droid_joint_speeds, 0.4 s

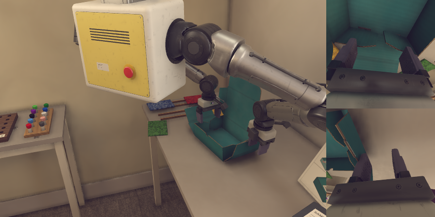R joints -2 72 -42 126 48 -60 82, 277 -347 916, 8 13 -99, -51 -84 -16, 45. L joints 71 3 -117 77 76 -60 -37, 459 -47 884, 0 0 -100, -87 50 0, 90. Torso joints 502. Base. Camera -692 -619 1565, 72 53 -44, 57 -82 -6

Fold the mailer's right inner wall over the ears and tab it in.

[0.28, -0.29, -0.03, 0.08, -0.02, -0.58, 0.09, 0.47, 0.00, 0.00, 0.00, 0.00, 0.00, 0.00, 0.00, 0.04, 0.000, 0.000, 0.000, 0.000]
